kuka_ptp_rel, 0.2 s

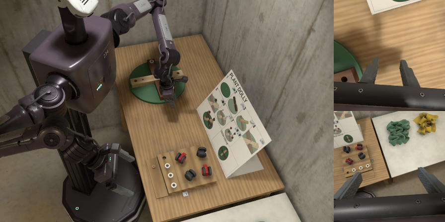R joints 80 113 -53 143 -62 15 -71, 391 -312 445, 60 24 -76, 40 -91 3, 110. L joints 34 78 -72 129 -53 -43 -39, 327 283 112, 26 6 -96, 28 -96 2, 41. Torso joints 872. Base. Camera 650 -731 1393, -21 58 -79, 93 37 3

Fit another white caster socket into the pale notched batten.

R: PTP_REL {A1 0.05, A2 0.02, A3 0.10, A4 0.02, A5 -0.07, A6 0.09, A7 0.05}
L: PTP_REL {A1 2.82, A2 -10.29, A3 0.50, A4 -2.87, A5 -6.32, A6 -1.79, A7 -4.94}
